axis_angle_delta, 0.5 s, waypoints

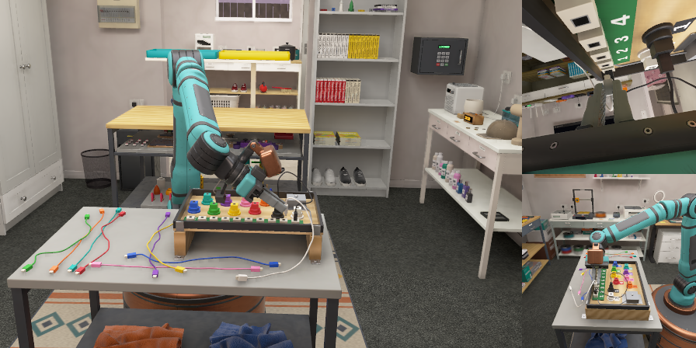R 516 584 129, -31 75 -59, -92 -39 0, 12. Camera 1610 1023 568, -87 -39 -29, -42 91 2

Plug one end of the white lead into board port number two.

position: 0.0 -0.5 -1.6; rotation: -0.52 -0.20 -0.83 0.4; gripper: 0.0
